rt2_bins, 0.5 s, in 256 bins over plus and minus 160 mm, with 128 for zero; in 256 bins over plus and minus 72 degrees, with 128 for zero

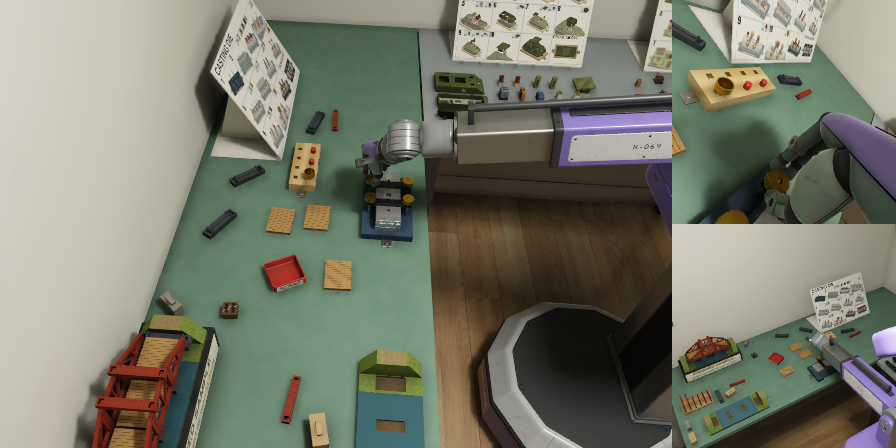R 724 -143 77, 0 0 -100, 37 -93 0, 17, tips 14 29 122, 24 62 123, 6 61 122, -9 30 75, -17 31 66. Base. Camera 758 806 975, 3 -66 -75, -100 -7 2

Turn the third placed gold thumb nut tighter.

0 129 128 127 129 128 86 253 129 134 123 127 124 126 127 124 125 128 127 123 128 128 122 128 128 128
